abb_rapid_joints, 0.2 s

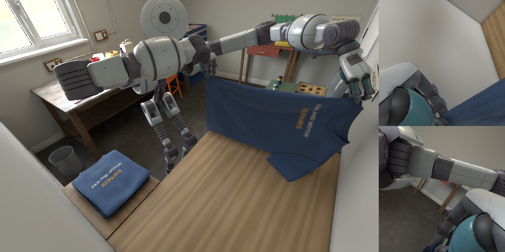R joints -32 137 85 127 148 -47 -42, 407 69 396, -12 22 -97, -37 89 25, 0, tips 22 51 151, 31 71 154, 6 70 153. L joints 141 44 -100 70 99 -48 -32, 987 301 405, 42 21 -88, -62 77 -12, 0, tips 22 -52 151, 30 -71 154, 6 -68 152. Torso joints 396. Base. Camera 1077 -550 797, -64 44 -63, 61 78 -8
T_ROB_R: MoveAbsJ [-31.6,137.3,85.4,127.1,148.0,-47.2,-42.3], vmax, fine, tool0;
T_ROB_R: g_MoveTo 0.0;
T_ROB_R: Set_thumb [22.3,51.3,151.3];
T_ROB_R: Set_index [30.8,71.1,154.1];
T_ROB_R: Set_middle [6.1,69.6,153.4];
T_ROB_L: MoveAbsJ [140.7,43.6,-100.2,69.9,99.1,-48.4,-31.8], vmax, fine, tool0;
T_ROB_L: g_MoveTo 0.0;
T_ROB_L: Set_thumb [22.3,-52.2,150.8];
T_ROB_L: Set_index [30.1,-71.4,154.2];
T_ROB_L: Set_middle [6.2,-67.6,152.2];
Set_torso [396.3];
Set_base [0.0,0.0,0.0];

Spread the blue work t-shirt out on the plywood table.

T_ROB_R: MoveAbsJ [-31.7,138.6,88.3,125.5,149.5,-48.7,-40.6], vmax, fine, tool0;
T_ROB_R: Set_thumb [25.2,75.7,140.5];
T_ROB_R: Set_index [29.3,52.4,146.0];
T_ROB_R: Set_middle [6.3,62.0,149.7];
T_ROB_L: MoveAbsJ [142.5,45.0,-100.1,70.5,99.3,-49.2,-32.2], vmax, fine, tool0;
T_ROB_L: Set_thumb [24.7,-75.1,140.7];
T_ROB_L: Set_index [29.1,-51.6,146.0];
T_ROB_L: Set_middle [6.5,-62.8,149.6];
Set_base [0.0,-0.2,0.0];
